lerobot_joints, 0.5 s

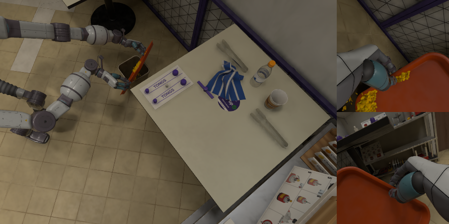R joints 82 -13 -89 67 -24 -89 159, 745 367 550, 72 42 -56, 57 -81 13, 0, tips 21 54 152, 32 74 153, 9 73 153. L joints 57 39 -1 21 139 -46 -1, 726 725 368, 78 -62 -5, -48 -66 57, 0, tips 22 -56 151, 33 -74 154, 8 -74 153. Torso joints 239. Base. Camera 1148 -233 1884, -6 33 -94, 96 27 3
{"right_j1.pos": 82.4, "right_j2.pos": -13.0, "right_j3.pos": -89.0, "right_j4.pos": 66.9, "right_j5.pos": -24.2, "right_j6.pos": -89.3, "right_j7.pos": 158.7, "right_grip.pos": 0, "right_thumb_x.pos": 21.3, "right_thumb_y.pos": 54.0, "right_thumb_z.pos": 151.7, "right_index_x.pos": 32.3, "right_index_y.pos": 74.0, "right_index_z.pos": 152.8, "right_middle_x.pos": 9.3, "right_middle_y.pos": 73.0, "right_middle_z.pos": 152.7, "left_j1.pos": 57.2, "left_j2.pos": 38.8, "left_j3.pos": -0.9, "left_j4.pos": 20.6, "left_j5.pos": 138.6, "left_j6.pos": -46.2, "left_j7.pos": -0.6, "left_grip.pos": 0, "left_thumb_x.pos": 21.6, "left_thumb_y.pos": -55.7, "left_thumb_z.pos": 151.0, "left_index_x.pos": 32.5, "left_index_y.pos": -74.5, "left_index_z.pos": 153.8, "left_middle_x.pos": 7.9, "left_middle_y.pos": -73.6, "left_middle_z.pos": 152.5, "t1.pos": 238.9, "forward.pos": 0.0, "left.pos": 0.0, "turn_left.pos": 0.0}

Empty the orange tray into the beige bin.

{"right_j1.pos": 83.2, "right_j2.pos": -12.9, "right_j3.pos": -91.1, "right_j4.pos": 67.8, "right_j5.pos": -28.9, "right_j6.pos": -87.4, "right_j7.pos": 155.9, "right_grip.pos": 0, "right_thumb_x.pos": 23.9, "right_thumb_y.pos": 72.3, "right_thumb_z.pos": 144.4, "right_index_x.pos": 31.1, "right_index_y.pos": 64.2, "right_index_z.pos": 149.0, "right_middle_x.pos": 7.8, "right_middle_y.pos": 62.6, "right_middle_z.pos": 147.4, "left_j1.pos": 52.8, "left_j2.pos": 35.7, "left_j3.pos": 10.6, "left_j4.pos": 23.0, "left_j5.pos": 139.1, "left_j6.pos": -46.4, "left_j7.pos": -3.3, "left_grip.pos": 0, "left_thumb_x.pos": 24.9, "left_thumb_y.pos": -77.3, "left_thumb_z.pos": 141.2, "left_index_x.pos": 31.1, "left_index_y.pos": -62.8, "left_index_z.pos": 149.7, "left_middle_x.pos": 7.6, "left_middle_y.pos": -64.2, "left_middle_z.pos": 148.3, "t1.pos": 238.6, "forward.pos": -0.1, "left.pos": 0.1, "turn_left.pos": 0.0}
